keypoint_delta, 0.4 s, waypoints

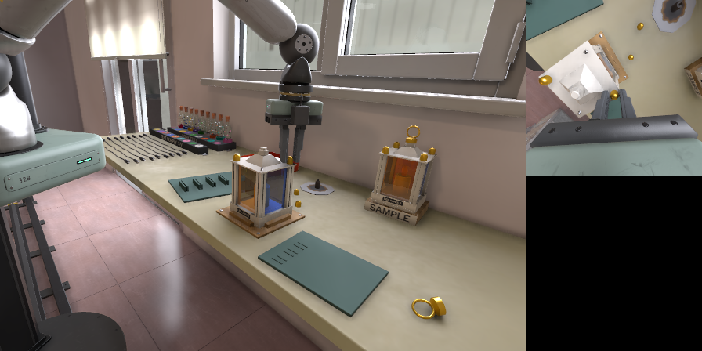R 67 164 600, 0 100 0, 96 0 27, 19. Base. Camera 1052, 2 33 94, 100 -5 0

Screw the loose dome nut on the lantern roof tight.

R500500500523500476478500526 B500500500
